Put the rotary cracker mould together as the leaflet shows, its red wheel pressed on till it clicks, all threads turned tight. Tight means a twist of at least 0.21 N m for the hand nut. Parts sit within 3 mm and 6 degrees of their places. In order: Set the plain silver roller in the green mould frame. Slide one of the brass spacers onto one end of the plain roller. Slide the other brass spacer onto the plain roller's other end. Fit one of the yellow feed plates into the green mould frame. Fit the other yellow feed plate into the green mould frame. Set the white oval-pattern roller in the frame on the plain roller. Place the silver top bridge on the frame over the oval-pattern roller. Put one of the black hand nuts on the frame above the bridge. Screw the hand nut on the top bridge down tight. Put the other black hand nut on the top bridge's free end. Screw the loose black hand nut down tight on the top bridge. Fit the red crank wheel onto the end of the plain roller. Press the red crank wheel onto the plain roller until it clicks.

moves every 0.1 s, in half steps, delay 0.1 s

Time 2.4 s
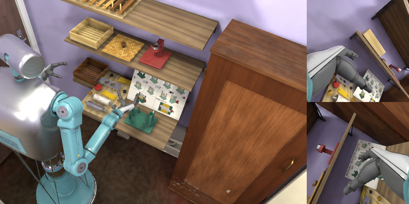C551 R481801509492486599594531512096t515488623i521606624m504606625e423813399 L376804555599490494494506400096t515512623i521394624m504394625e270812491

hold
R500504500e490508508 L500498500
R500512500e477522518 Le500512500
R500520500e468534525 Le500520500
R500524500e468536525 L500500500e500524500
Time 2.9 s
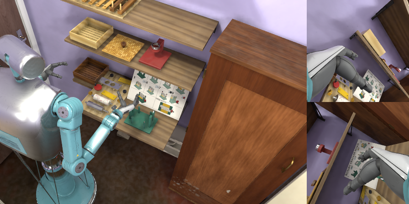C551 R481804509492486599594532512096t515488623i521606624m504606625e419817402 L376804555599490494494505400096t515512623i521394624m504394625e270814491

R500520500e472532524 Le500522500
R500512500e476522523 L500500500
Re482510517
R500500500
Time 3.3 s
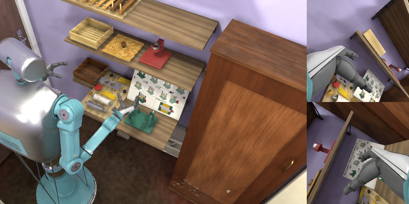C551 R481806509491486599594531513096t515488623i521606624m504606625e414822407 L376804555599490494494505400096t515512623i521394624m504394625e270817491

hold
hold
L535520511501502516500t500497501i500503501m500503500
L572542524503504533500t500492501i500508501m500509500
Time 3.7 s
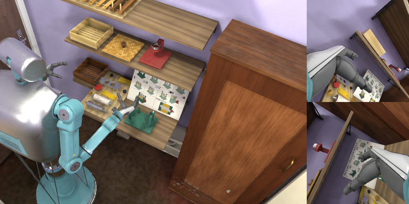C551 R481806509491486599594531512096t515488623i521606624m504606625e414822407 L378806556600495493493506400096t515512623i521395624m504394625e271818493

L589550533504504543500t500488501i500511501m500512500
L592548534505504547500t500488500i500512500m500512500e573518572
L590544535508502550500t500489500i500511500m500512500
L588542536511500551500t500488500i500511500m500512500
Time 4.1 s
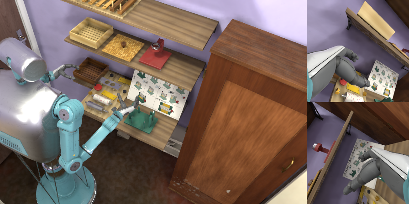C551 R481806509492486599594531512096t515488623i521606624m504606625e414822407 L397817563596527491489507401072t515497624i521410626m504409625e287822507

L584538531514498552500t500494500i500503500m500502500
L576532525516496554500t501479498i500512499m500506499
L567528517520494552500t500497500i500503500m500504500
L559526507521494550500t500490499i500508499m500506499e584484537
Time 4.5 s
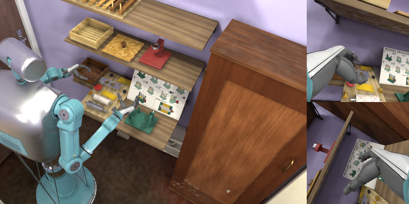C551 R481806509492486599594531512096t515488623i521606624m504606625e414822407 L413826569579561498487514402047t516481624i521421625m504417625e308822516

L551530493523494549500t499506500i500498500m500502500e569478536
L542538481525496549500e566482520
L534550463525498549500e561494494
L526560447524500547500e554502480
